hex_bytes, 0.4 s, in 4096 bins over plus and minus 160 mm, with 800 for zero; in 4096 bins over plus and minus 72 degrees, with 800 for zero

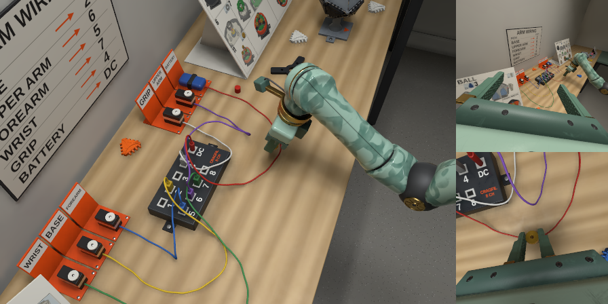R 72 768 571, -27 95 13, 42 0 91, 25. L -82 422 -36, -32 24 92, 94 18 28, 110. Base. Camera 826, -3 82 58, 100 4 0

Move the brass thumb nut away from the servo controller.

6AD9227CB8029AD7FEFFF800800800800800800000800800800
